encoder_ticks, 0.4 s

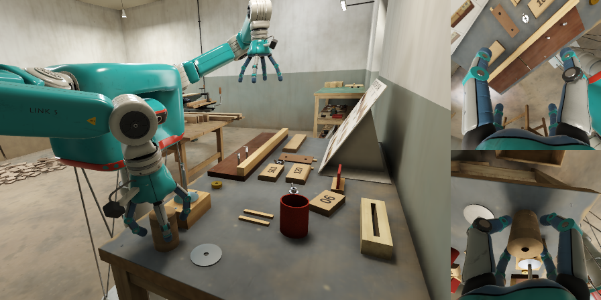R joints 65 85 -70 122 97 -70 -87, 377 -321 49, -1 18 -98, -73 67 13, 63, tips 0 -38 123, 38 0 123, 0 38 123, -38 0 123. L joints 103 67 -67 102 -65 104 -29, 420 241 291, -1 1 -100, 0 -100 -1, 126, tips 0 73 123, 73 0 123, 0 -73 123, -73 0 123. Torso joints 417. Base. Camera 660 -649 319, -38 87 -30, 92 39 -5
2790,3016,1247,3432,3153,1257,1053,63,0,-38,123,38,0,123,0,38,123,-38,0,123,3223,2813,1282,3206,1305,3236,1719,126,0,73,123,73,0,123,0,-73,123,-73,0,123,417,0,0,2048

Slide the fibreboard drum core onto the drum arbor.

2791,3016,1248,3431,3153,1256,1059,53,0,-33,123,33,0,123,0,33,123,-33,0,123,3222,2813,1282,3206,1305,3236,1719,126,0,73,123,73,0,123,0,-73,123,-73,0,123,417,0,0,2048
